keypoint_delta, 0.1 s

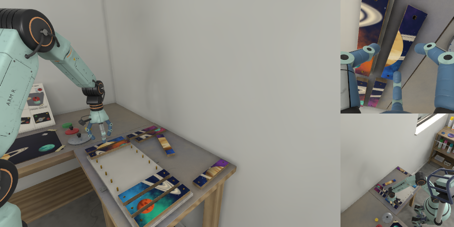R -353 422 752, 1 100 -2, -54 2 84, 69, tips 0 -43 147, 37 22 147, -37 21 147. Base. Camera 485, 0 37 93, 100 1 0

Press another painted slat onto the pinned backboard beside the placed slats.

R487515512507501512493499491t500500500i501500500m500500500
